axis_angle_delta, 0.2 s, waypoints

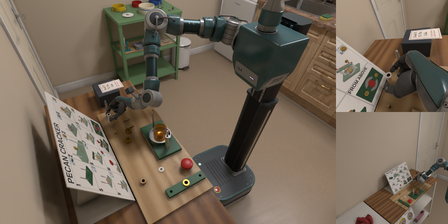R 664 -172 78, 78 6 -62, 8 -100 0, 18, tips 15 24 124, 15 70 125, 6 44 74, -10 40 66, -21 39 59. Base. Camera 728 528 746, -32 -64 -70, -90 44 2

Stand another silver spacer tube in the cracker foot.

position: 0.0 0.0 0.0; gripper: 1.3; thumb: 0.0 0.4 0.0; index: 0.0 -0.4 0.0; middle: 0.0 0.0 0.0; ring: 0.0 0.0 0.0; little: 0.0 0.0 0.0
base: 0.0 0.0 0.0
